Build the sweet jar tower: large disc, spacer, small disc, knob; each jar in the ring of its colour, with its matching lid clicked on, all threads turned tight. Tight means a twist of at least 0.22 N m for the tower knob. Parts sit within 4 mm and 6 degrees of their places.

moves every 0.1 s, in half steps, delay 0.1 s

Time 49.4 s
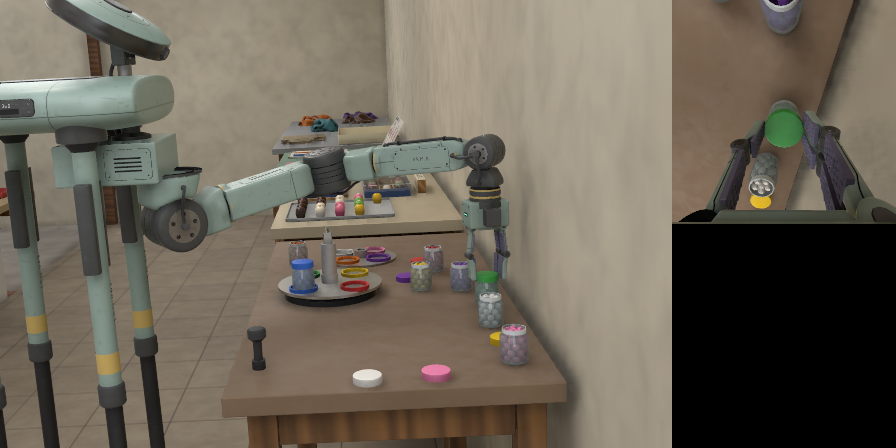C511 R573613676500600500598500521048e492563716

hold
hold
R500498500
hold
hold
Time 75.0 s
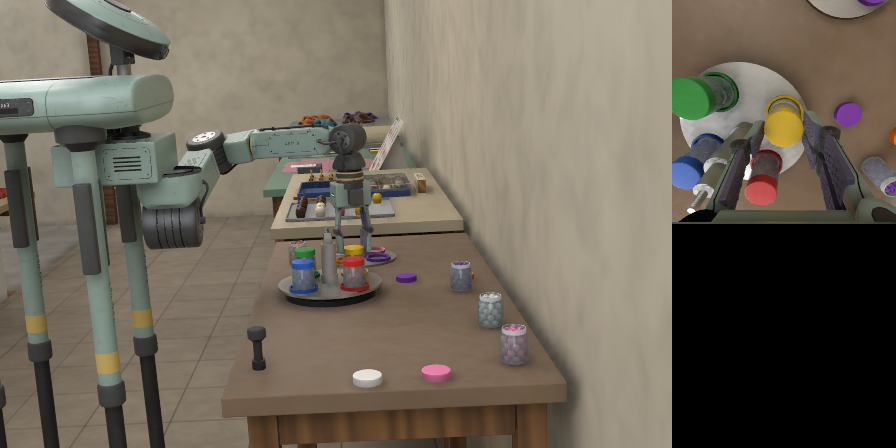C511 R505610729500600500596500530050e421556762

hold
hold
hold
R500490502
R500470504
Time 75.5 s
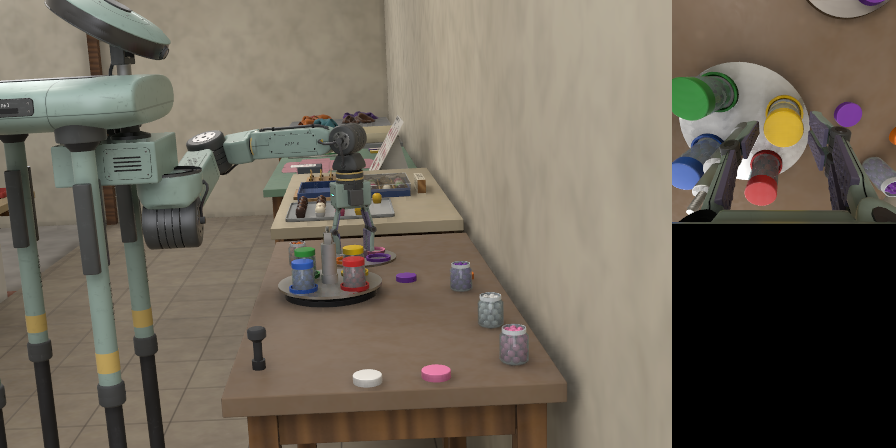C511 R505610729500600500596500530063e421556762

R503454522
R504446548e493476493
R507462578e488488497
R508492600e488508503
R509520612e493522507
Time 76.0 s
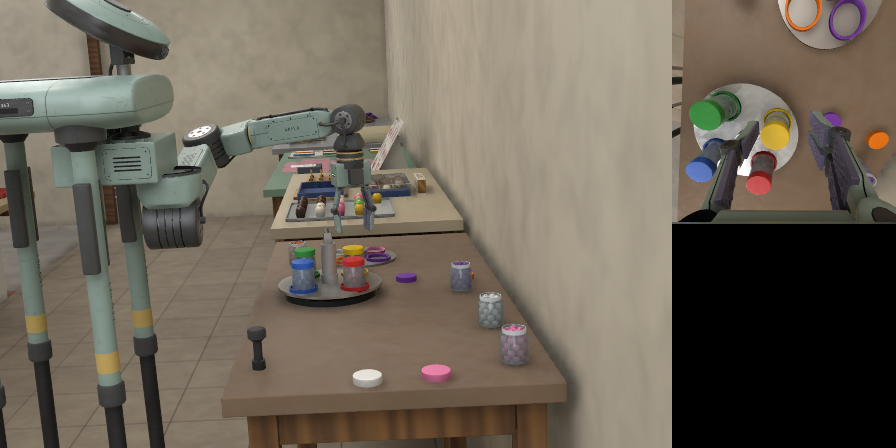C511 R506599741500600500596500530063e419553761

R511530611e497528508
R511532609e503522506
R509534610
R509534610
R511534611e521524504
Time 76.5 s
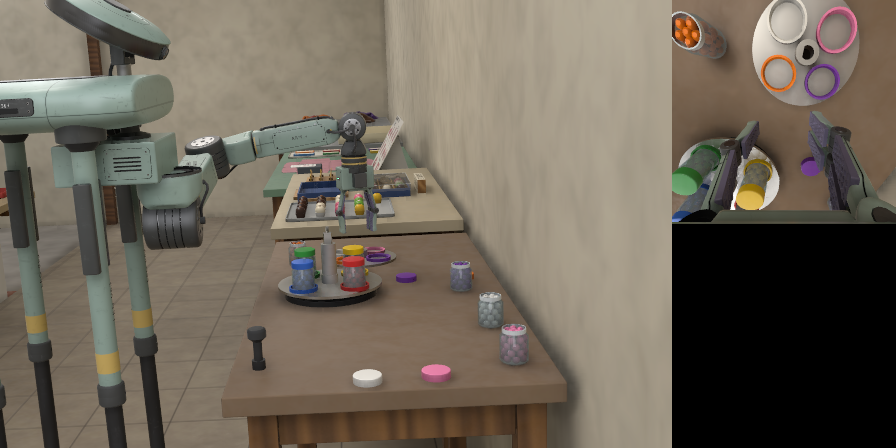C511 R508607771500600499595500530063e419559762

R510538606e524518501
R509540594
R506540570
R504534534
R503522508
